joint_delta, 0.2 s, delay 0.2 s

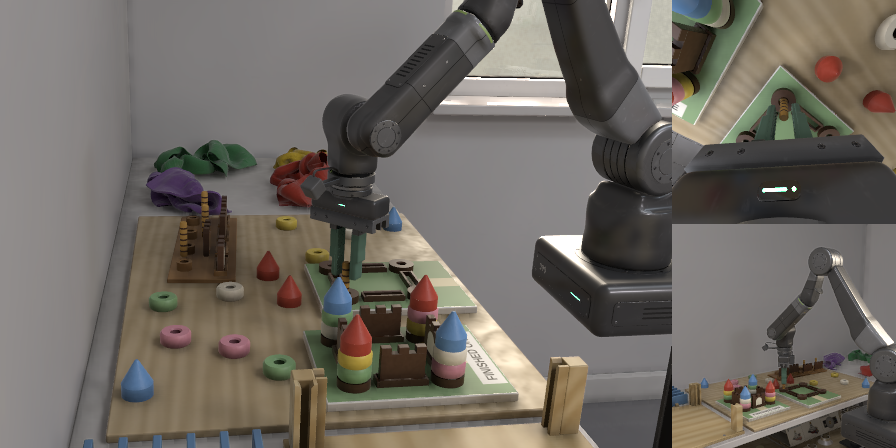R joints -14 45 89 0 46 -31, 554 57 895, 0 0 -100, 71 -70 0, 22. Torso joints 483. Base. Camera 796 1190 1339, -18 -93 -31, -98 18 4

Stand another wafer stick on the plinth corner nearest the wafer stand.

R500491499500510500500
